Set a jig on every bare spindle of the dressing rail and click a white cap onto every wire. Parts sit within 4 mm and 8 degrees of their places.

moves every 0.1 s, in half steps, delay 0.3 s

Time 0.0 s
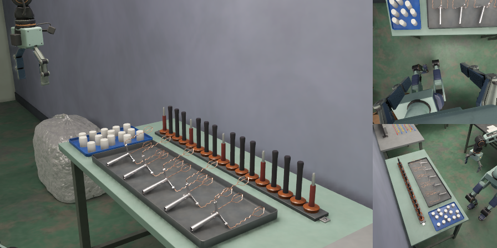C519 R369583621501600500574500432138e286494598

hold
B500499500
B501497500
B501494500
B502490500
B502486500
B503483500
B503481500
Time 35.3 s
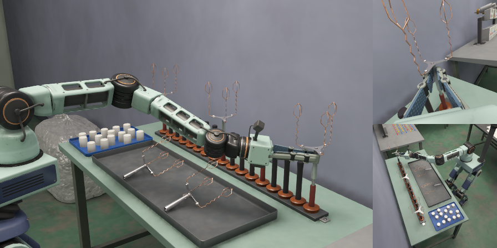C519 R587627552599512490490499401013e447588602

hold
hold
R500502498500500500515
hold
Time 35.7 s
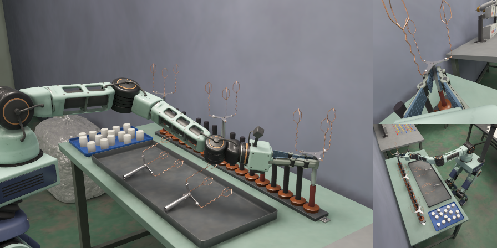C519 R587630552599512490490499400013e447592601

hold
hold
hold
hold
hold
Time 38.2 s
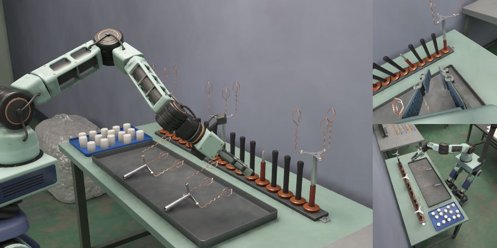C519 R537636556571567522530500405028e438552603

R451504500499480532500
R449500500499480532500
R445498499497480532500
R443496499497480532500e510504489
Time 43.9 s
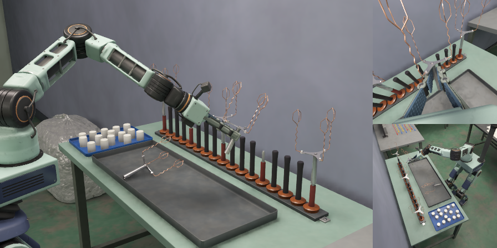C519 R535618584582556514518497402013e410550623

R556476530503520468500e486594524
R554482527503520468500e493606517
R552498527503518470500
R546516526502516474500
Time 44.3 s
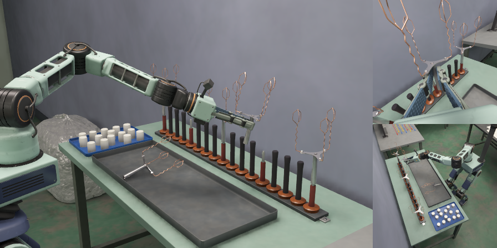C519 R547612590594535501502497400013e406566629

R528528515501510482500
R511530506
R502518500
hold
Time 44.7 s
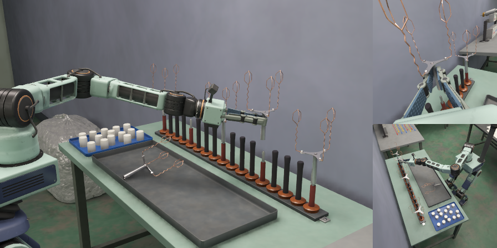C519 R557612596598516488488500401013e405588631

hold
hold
hold
R499510504
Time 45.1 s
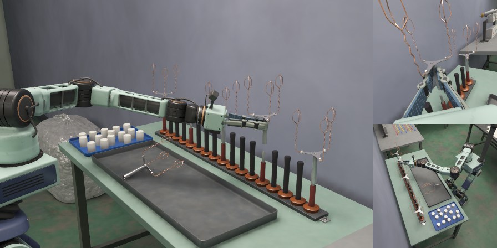C519 R558615596598514488488500401013e405597630

R499520508
R499524508
R500526502
R500530500500498502500
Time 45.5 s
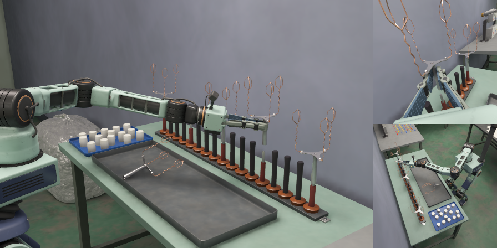C519 R558617596598514488488500401013e405597630

R500534498
R500536500
R500534500
R500528500
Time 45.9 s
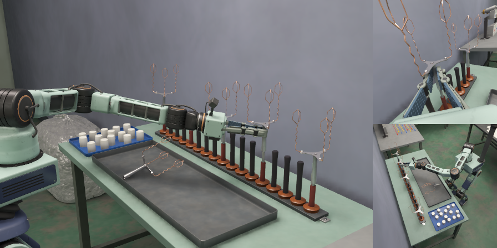C519 R558623597598515489489500401013e405602630

R500520500
R500510500
hold
hold
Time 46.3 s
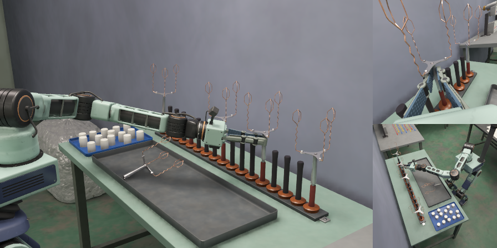C519 R558630597598515489489500401013e405608628

R500500500500500500515
hold
hold
hold
hold
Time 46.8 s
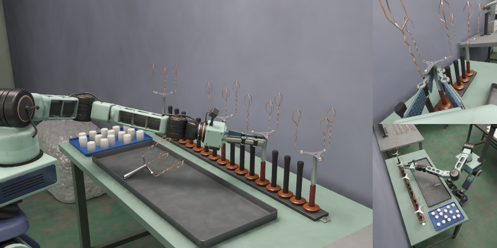C519 R558631597598515489489500401013e405609628

hold
hold
hold
R484498501e481510503
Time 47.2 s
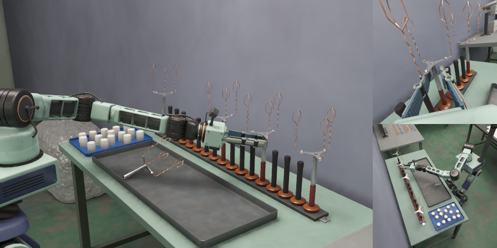C519 R558631597598515489489500401028e405609628

R461494504e462508510
R432490509498500500500e436494520
R411488511498500502500e417476525
R400490518494498509500e408450527
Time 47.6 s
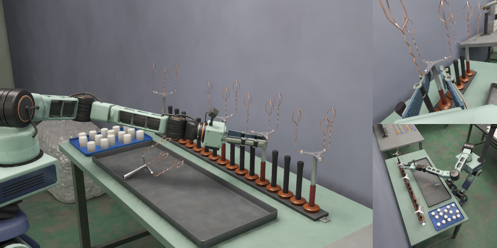C519 R556631597598515489489500401028e403610628

R395498521491496519500e413422526
R398506526487494526500
R404510527485492532500
R412514528484492534500
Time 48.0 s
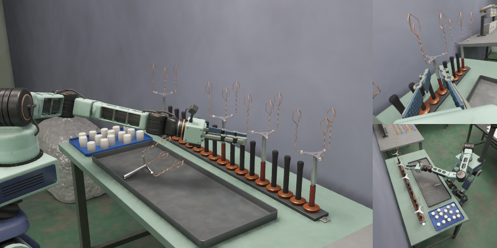C519 R538628600598517490490498401028e386605633

R422516528484492536500
R429516527484492536500
R433514525484492536500
R431514527484490536500
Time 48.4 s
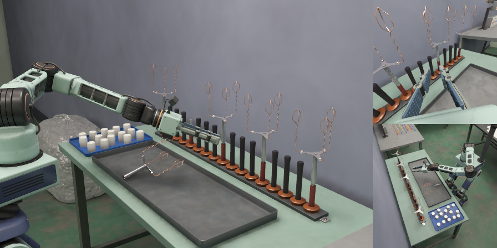C519 R517630606593537493498486401028e372579636

R428512529484490536500
R426510528484490534500
R424508530484490534500
R419504533484490536500e577384391
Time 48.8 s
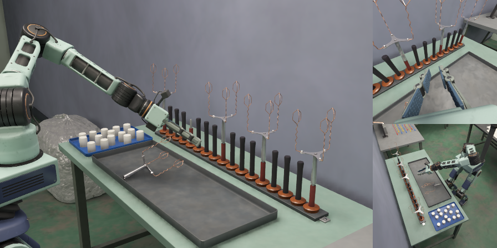C519 R501634611581559493509475404028e371546628

R417500535484490536500e576408397
R411496536484490534500e558438418
R405496537484490534500e540462440
R400496538484492536500
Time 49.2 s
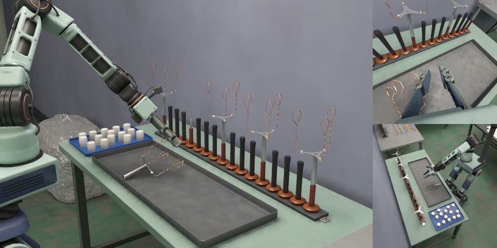C519 R484637618564576490524468408028e382519609

R399502536484492536500
R406518531484492534500
R421532521487492530500
R458538509492496521500
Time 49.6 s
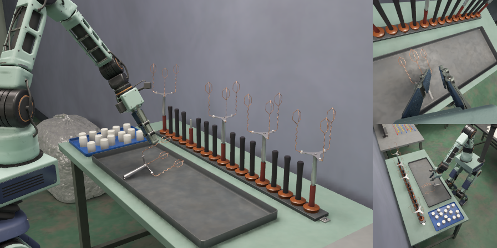C519 R463636625545588483539464415028e390510596

R490532500
R503518496
R500506498
hold
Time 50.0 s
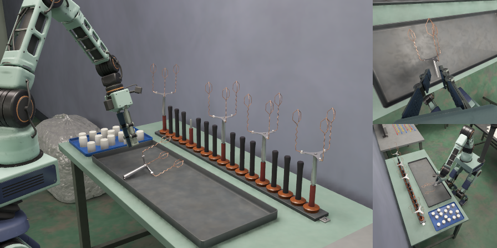C519 R447642630527593477550466421028e394512598

hold
hold
R507516493
R513534486502502500500
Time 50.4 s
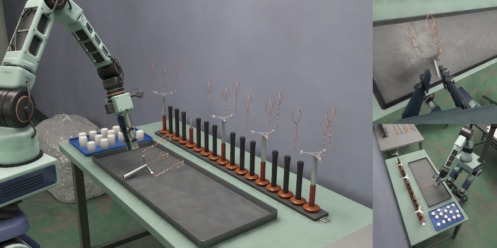C519 R448644630526594477550466420028e395513599

R517552483502504500500
R517558485
R514556486
R512548488
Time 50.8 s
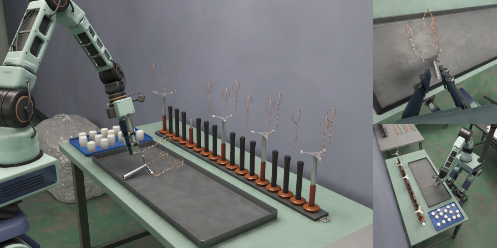C519 R449649628526594477550467420028e396515600

R510534491
R507522495
R505510497
hold
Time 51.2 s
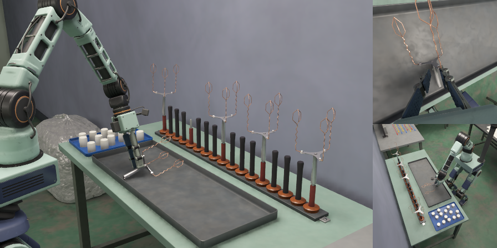C519 R452661625525594477549467419028e400522606

R500500500
R500500502500500500472
hold
hold
hold
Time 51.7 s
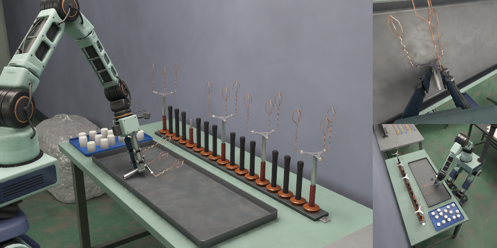C519 R453663624526594477549467419028e401523608

hold
hold
hold
hold
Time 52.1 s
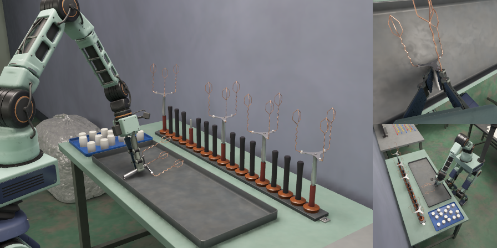C519 R453663625526594477549467419013e401524608

R500484500
R500464500
R504434503504498501500
R507412509507496497500
R517408521515490492500
R527416533522484489500
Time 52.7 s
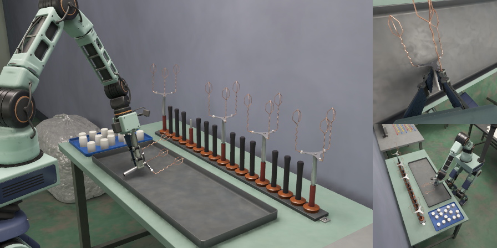C519 R453659625526594477549467419013e401521606

R530436537526482488500
R532452542529480487500
R532464540531480485500
R534470540531482485500
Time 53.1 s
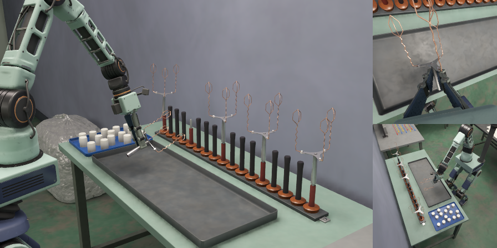C519 R457640629531594490554474420013e396509592

R532474540531482487500
R534478542529480487500
R534478542529480485500
R534478542531480485500
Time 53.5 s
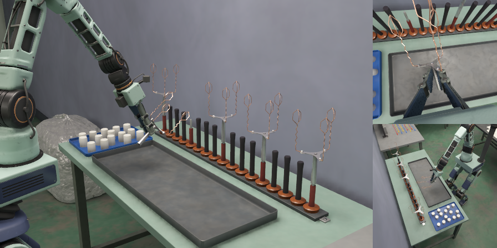C519 R464631638541590517563485424013e394504584

R533476544531480487500
R537476545531482487500
R537474547529482487500
R538472549529480485500e532522526
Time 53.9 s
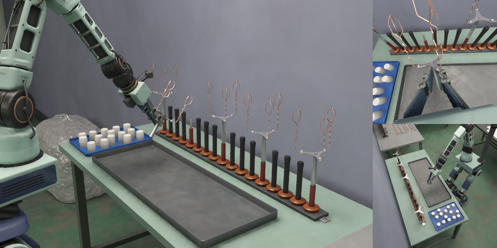C519 R471626647546578542573494432013e395504583

R540470551531480485500e538528529
R542470552531482487500e544534530
R545468556531482487500
R545468558531480485500
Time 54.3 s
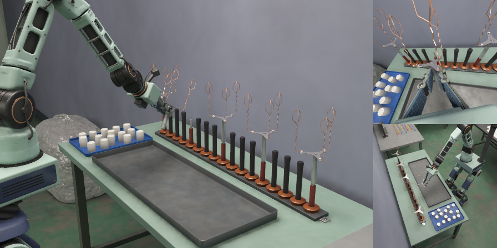C519 R480621657545561565582499443013e401508587

R547470559531480485500
R547474559531480487500
R545490556531482487500
R540510549526484488500
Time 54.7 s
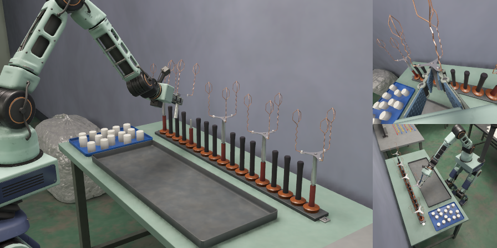C519 R489614669540540582590502456013e412516593

R525524533517492493500
R510528512507498497500
R500518502502500498500
hold
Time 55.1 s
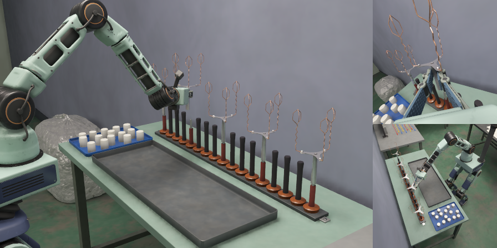C519 R499612681530518594595500470013e427531599

hold
hold
hold
R500510498498500500500
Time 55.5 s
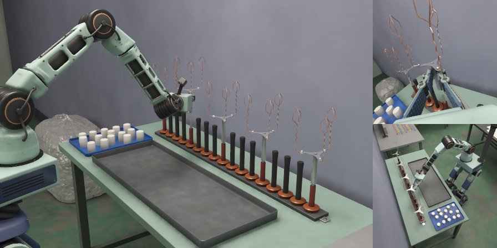C519 R501616683529514595596500471013e430536600

R503518496
R502524498
R500526498
R500530498
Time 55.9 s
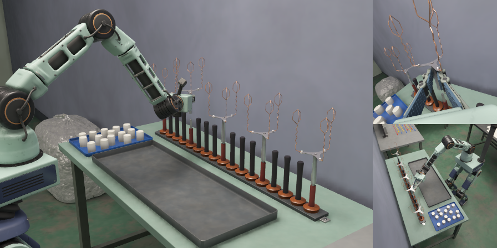C519 R501617683529515595596499471013e430536601

R500534500e506526513
R500534500
R500534500
R500528498
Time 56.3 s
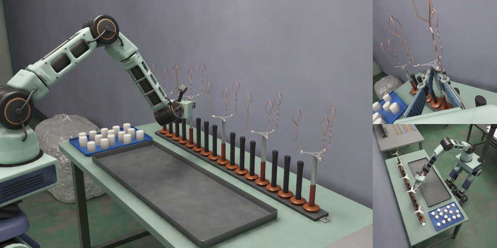C519 R501623682529515595596499471013e432541602

R500520498
R500510500498500500500
hold
R500502500
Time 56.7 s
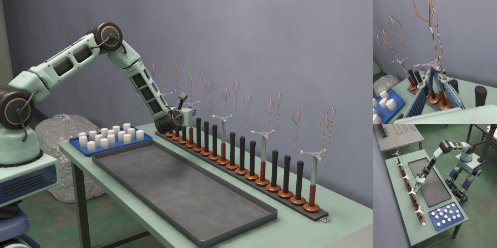C519 R501630682529515595596499471013e434546604

hold
R500502500500500500515
hold
hold
hold
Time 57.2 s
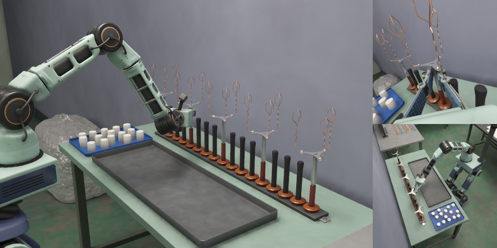C519 R501631682529515595596499471013e434547604

hold
hold
R496498485
R490494464
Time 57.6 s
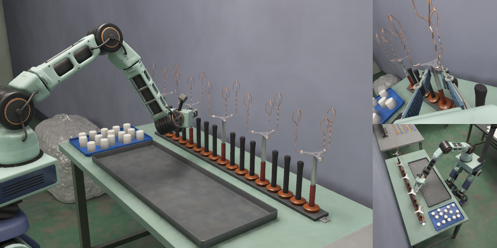C519 R501631682529515595596499471028e434547604

R480490436
R467488419500498500500
R444494422496498501500
R421502440491496503516e473458493
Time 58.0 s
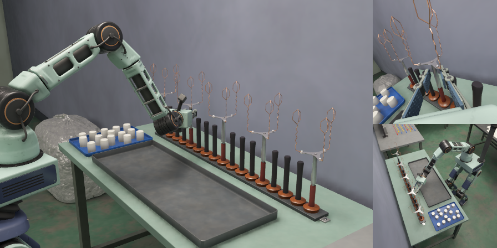C519 R500631678529515594596499471028e434545603

R403512472487496504500
R396522501485496504500
R395526521485496504500
R396526529483496505500
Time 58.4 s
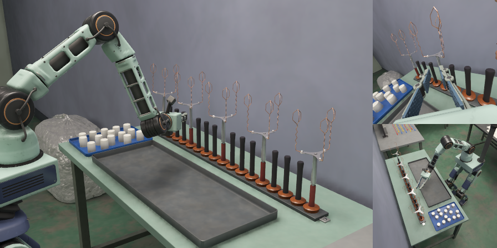C519 R488629662528519594596499472030e432537599

R396520529483496505500
R396516529485494504500e436472518
R396512527485496504500e433472515
R394506525485496504500e432466505
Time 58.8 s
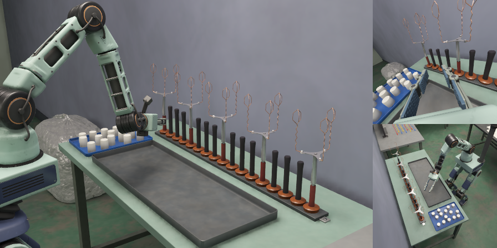C519 R465635666525531592596499474044e421530603

R393500523485496504500
R395498521485496504500
R395496521485496504500
R393496521487498504500
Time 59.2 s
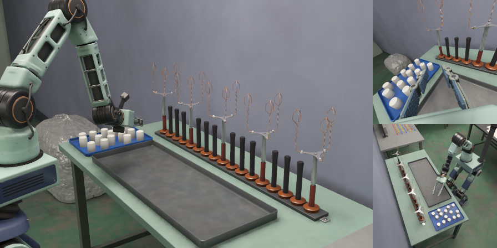C519 R442637672522541588597499477044e406523606

R393504519487498504500
R398516517487496504500
R415538514489496504500
R435556511491498503500
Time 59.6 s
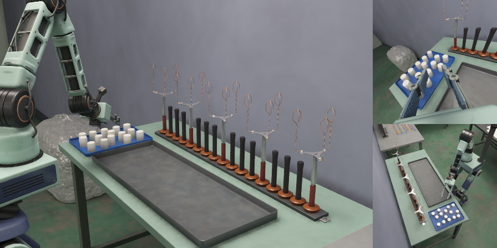C519 R419636677519551584598499478044e391516603

R464556506
R489538502e489530531
R500518500e493516515
Re499502504
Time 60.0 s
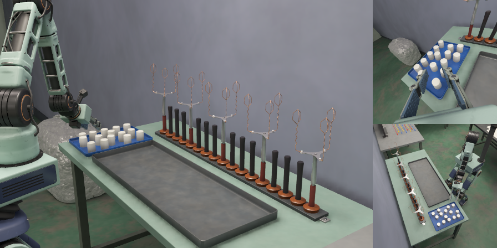C519 R400644680516558580598500480044e381518607

hold
hold
hold
R502512502498500500500
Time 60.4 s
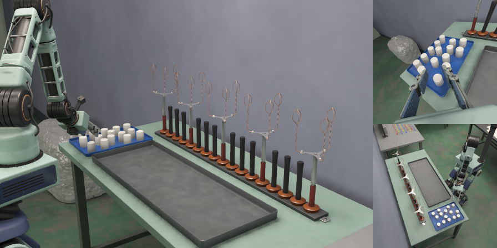C519 R398649680516559580598500481044e379522612

R501526504
R501536504
R500540502
R500536498
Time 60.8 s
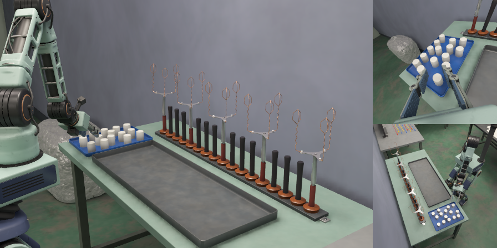C519 R399651681516559579598500481044e379523612

R500526498
R500520500
R500516500
R500510500
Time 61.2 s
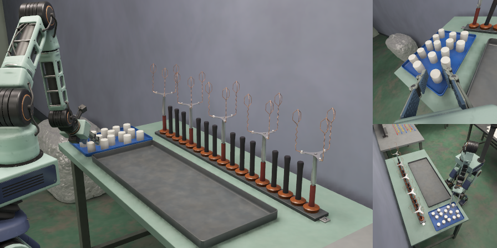C519 R399659681516559579598500481044e380530618

hold
R500500500
R500500500500500500460
R500500500500500500460
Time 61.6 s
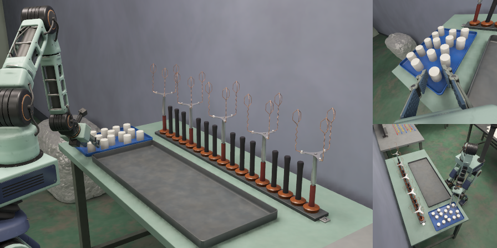C519 R399662681516559579598500481044e380533621

R500500500500500500460
R500500500500500500468
hold
hold
R500480500
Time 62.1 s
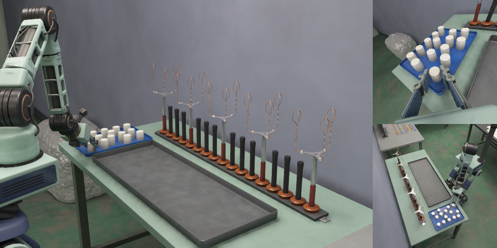C519 R399662681516559579598500481032e380533621

R502458500
R509430497500502500500
R519408495502506500500
R539404486506512499500
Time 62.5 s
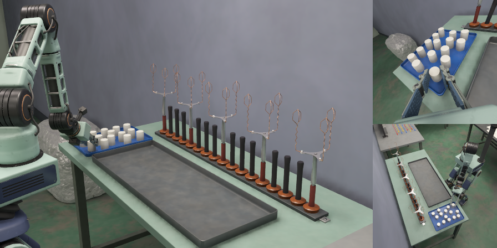C519 R399659681516559579598500481032e380532620

R558412479509518497500
R571422477511522496500
R579426477511524496500
R583430475511526496500
